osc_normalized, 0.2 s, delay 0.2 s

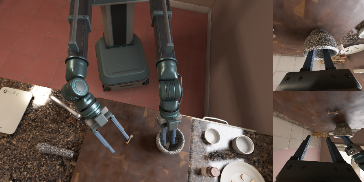R 920 -160 158, 72 45 -53, -53 84 0, 57. L 946 34 93, 59 1 -81, -2 100 0, 25. Camera 1011 -156 796, -39 14 -91, 21 98 6

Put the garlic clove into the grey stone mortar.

[0.000, 0.000, 0.000, 0.000, 0.000, 0.000, -0.42, -0.089, 0.002, 0.129, 0.004, -0.185, 0.000, 0.38]
